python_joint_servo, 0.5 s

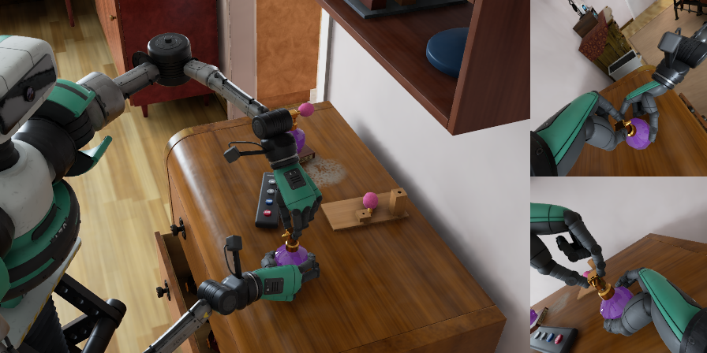R joints 40 11 -59 91 17 -28 94, 509 202 42, 2 92 -39, 100 -1 2, 65, tips 15 7 125, 24 86 125, 6 88 125, -10 43 56, -22 42 51. L joints 106 68 -101 108 100 -51 -11, 507 204 120, 1 -1 -100, -67 75 -1, 5, tips 15 -32 124, 16 -60 125, 6 -45 63, -10 -42 56, -22 -41 51. Torso joints 263. Base. Camera 649 -733 1020, -16 76 -63, 98 21 0
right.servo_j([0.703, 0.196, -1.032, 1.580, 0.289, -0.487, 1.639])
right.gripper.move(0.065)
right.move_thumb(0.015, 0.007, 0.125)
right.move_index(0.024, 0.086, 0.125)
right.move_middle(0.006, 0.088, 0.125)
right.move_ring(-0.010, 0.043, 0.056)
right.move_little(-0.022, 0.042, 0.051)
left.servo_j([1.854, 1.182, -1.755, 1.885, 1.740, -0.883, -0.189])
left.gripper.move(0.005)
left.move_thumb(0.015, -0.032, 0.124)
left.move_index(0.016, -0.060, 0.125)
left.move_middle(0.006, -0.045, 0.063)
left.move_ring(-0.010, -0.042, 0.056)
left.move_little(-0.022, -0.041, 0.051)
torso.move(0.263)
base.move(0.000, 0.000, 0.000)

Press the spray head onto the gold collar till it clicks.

right.servo_j([0.706, 0.194, -1.033, 1.574, 0.292, -0.486, 1.638])
right.gripper.move(0.050)
right.move_thumb(0.017, 0.041, 0.119)
right.move_index(0.021, 0.069, 0.123)
right.move_middle(0.006, 0.071, 0.122)
left.servo_j([1.836, 1.186, -1.760, 1.883, 1.734, -0.867, -0.198])
left.gripper.move(0.000)
left.move_thumb(0.021, -0.069, 0.106)
left.move_index(0.024, -0.025, 0.106)
left.move_ring(-0.011, -0.043, 0.056)
left.move_little(-0.021, -0.041, 0.051)
